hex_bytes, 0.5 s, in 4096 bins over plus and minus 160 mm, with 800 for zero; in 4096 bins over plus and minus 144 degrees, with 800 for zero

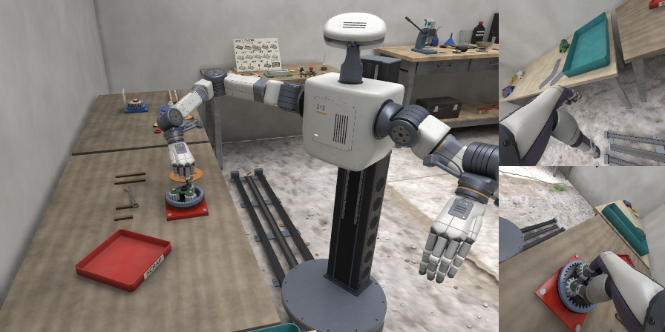R -222 622 1172, -1 100 0, 47 1 -88, 0, tips 16 41 123, 17 53 124, 6 44 70, -10 40 62, -21 40 56. L 392 518 623, 0 100 0, 72 0 69, 96, tips 15 12 123, 21 -106 124, 4 -106 125, -13 -107 122, -28 -104 102. Base. Camera 705, 0 44 90, 100 1 0

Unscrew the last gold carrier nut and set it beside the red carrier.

8177F97F17FC7FF49FFFF8008008008037F27F88028017D880180D7DB7FE8077DF800800800800800800000800800800800800800800800800800800800800800800800800800
